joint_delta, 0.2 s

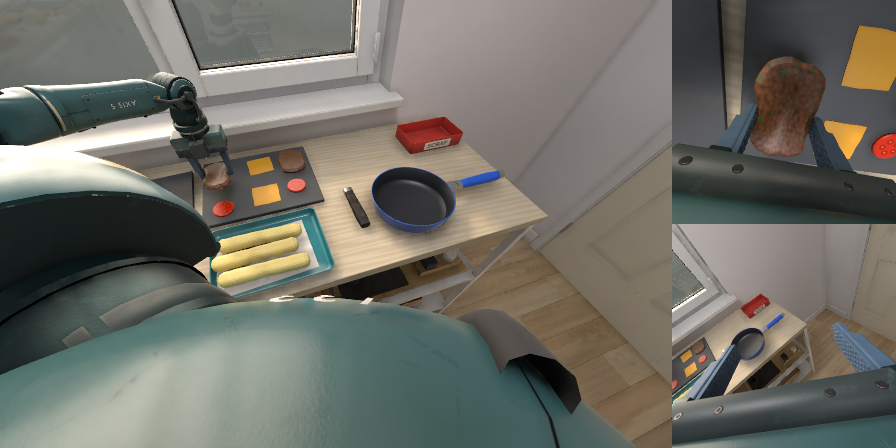R joints 46 93 27 129 -69 87 36, 302 -305 1386, 85 27 -46, 27 -96 -5, 110. L joints 39 90 -53 86 -89 75 43, 361 582 939, 2 0 -100, 73 -68 1, 61. Torso joints 447. Base. Head 31 52. Camera 93 39 1368, 52 32 -79, 52 -85 0

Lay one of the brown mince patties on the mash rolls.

R500499500500500501500500 L495563496607538502559499 B500500500
